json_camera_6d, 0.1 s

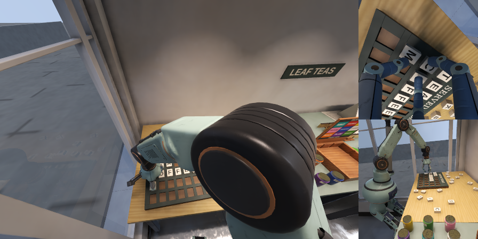R -128 290 589, -5 72 69, -23 -68 70, 41, tips 0 -28 146, 25 14 147, -25 15 146. Base. Camera 671, 0 -75 -66
{"arm": {"position": [-0.128, 0.290, 0.589], "rotation": [-0.971, 0.129, -0.200, -0.234, -0.677, 0.698], "gripper": 0.041, "thumb": [0.000, -0.028, 0.146], "index": [0.025, 0.014, 0.147], "middle": [-0.025, 0.015, 0.146]}, "base": [0.000, 0.000, 0.000]}

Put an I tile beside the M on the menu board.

{"arm": {"position": [-0.130, 0.251, 0.622], "rotation": [-0.917, 0.260, -0.304, -0.399, -0.623, 0.673], "gripper": 0.041, "thumb": [0.000, -0.029, 0.147], "index": [0.025, 0.014, 0.147], "middle": [-0.025, 0.015, 0.146]}, "base": [0.000, 0.000, 0.000]}
